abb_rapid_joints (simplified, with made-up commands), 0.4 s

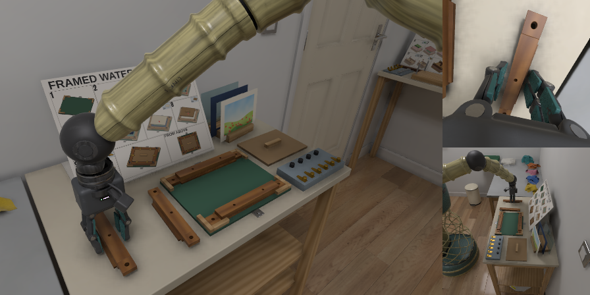R joints 112 -7 43 80 129 51 65, 753 202 826, 0 0 -100, 3 100 0, 45. Torso joints 626. Camera 289 323 1316, 63 -58 -52, -65 -76 5
MoveAbsJ [112.2,-7.1,43.4,80.3,129.3,50.8,65.1], v10, fine, tool0;
g_MoveTo 44.8;
Set_torso [626.5];

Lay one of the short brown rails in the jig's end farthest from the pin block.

MoveAbsJ [112.2,-7.1,43.5,80.2,129.4,50.9,65.1], v10, fine, tool0;
g_MoveTo 0.0;
